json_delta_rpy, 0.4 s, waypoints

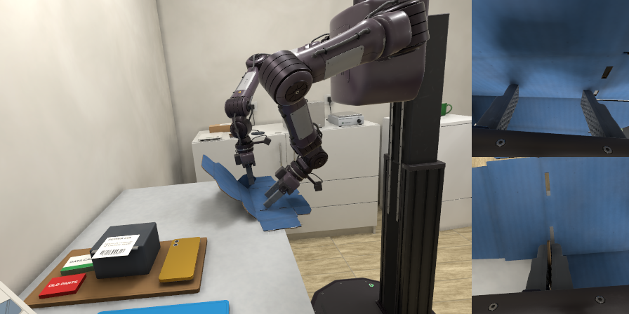R 434 -104 855, -9 -1 -100, -7 100 0, 3. L 386 39 838, 73 -11 -68, 15 99 0, 71. Base. Camera 462 923 1227, 2 -97 -26, -100 1 -10

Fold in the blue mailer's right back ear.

{"right": {"position": {"x": -0.8, "y": 0.1, "z": -1.7}, "rotation": {"roll": 0.1, "pitch": -3.1, "yaw": 0.0}, "grip": 0.00}, "left": {"position": {"x": -1.4, "y": 1.7, "z": -1.5}, "rotation": {"roll": 0.1, "pitch": 1.4, "yaw": -0.4}, "grip": 0.43}, "base": {"forward": 0.1, "left": 0.0, "turn_left": 0.0}}
